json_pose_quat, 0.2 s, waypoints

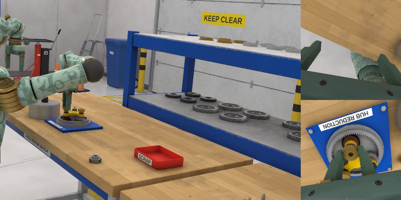R 472 -139 91, 0 0 -100, 30 95 0, 28. L 511 337 198, 0 1 -100, 0 -100 -1, 110. Base. Camera -782 -1636 537, 76 62 -19, 64 -76 9
{"right": {"position": [0.472, -0.139, 0.091], "rotation": [0.000, 0.150, 0.989, -0.001], "gripper": 0.028}, "left": {"position": [0.511, 0.337, 0.198], "rotation": [0.003, -1.000, 0.000, 0.002], "gripper": 0.110}, "base": [0.000, 0.000, 0.000]}

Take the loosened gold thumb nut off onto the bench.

{"right": {"position": [0.471, -0.139, 0.094], "rotation": [0.000, -0.085, 0.996, -0.001], "gripper": 0.000}, "left": {"position": [0.510, 0.338, 0.198]}}
